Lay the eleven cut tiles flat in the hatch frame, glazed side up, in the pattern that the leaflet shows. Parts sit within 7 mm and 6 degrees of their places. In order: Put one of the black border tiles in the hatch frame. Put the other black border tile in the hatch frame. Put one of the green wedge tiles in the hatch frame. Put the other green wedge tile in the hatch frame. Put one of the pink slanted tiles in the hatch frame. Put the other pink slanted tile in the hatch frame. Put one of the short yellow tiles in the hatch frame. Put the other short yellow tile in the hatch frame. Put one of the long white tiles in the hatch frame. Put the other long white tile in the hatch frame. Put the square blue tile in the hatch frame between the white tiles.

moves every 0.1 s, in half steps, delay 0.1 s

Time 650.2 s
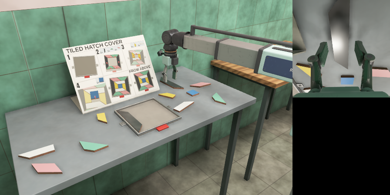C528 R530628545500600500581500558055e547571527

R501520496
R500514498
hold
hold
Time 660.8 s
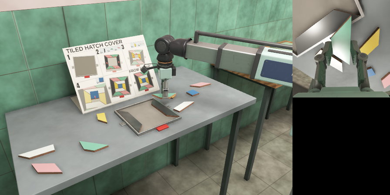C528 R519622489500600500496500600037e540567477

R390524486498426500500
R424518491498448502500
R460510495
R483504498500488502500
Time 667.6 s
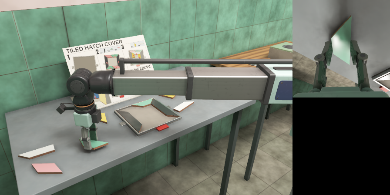C528 R449628413500600500525500597037e474571412

R564472537500582500500
R580488547500604500500
R590496553498616500500
R595498556500624500500
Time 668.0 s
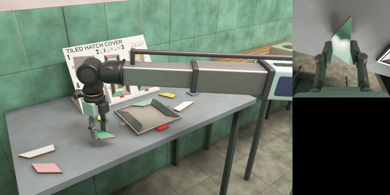C528 R458622418500600500562500579037e483566416

R595500556500626498500
R595500556500628498500
R595502558500628500500
R597504558500628500500
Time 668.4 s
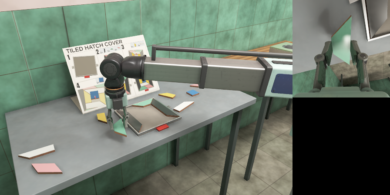C528 R474621428500600500599500517037e499566425

R597508556500626500500
R592518553500620500500
R583524549500610500500
R564524539500586498500
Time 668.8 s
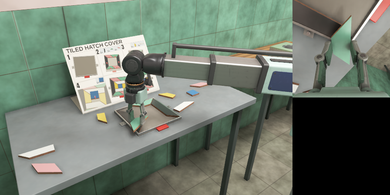C528 R491623437500600500584500446037e515567433

R545518527500560498500
R524510515502534500500
hold
hold
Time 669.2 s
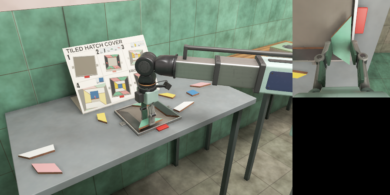C528 R500626443500600500555500416037e524570437

hold
hold
R502506500
R504512499
R506516499
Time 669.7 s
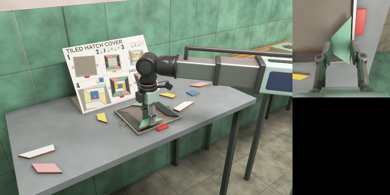C528 R500627443500600501553501415037e525571437

R504516499
R502512498
R497508497
hold
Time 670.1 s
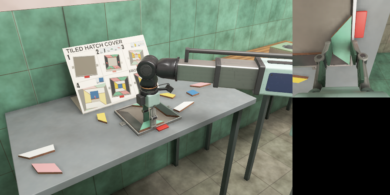C528 R501629443500600501553500415037e525573437

R498500498500500500510
R500500498500500500507
hold
R500500500
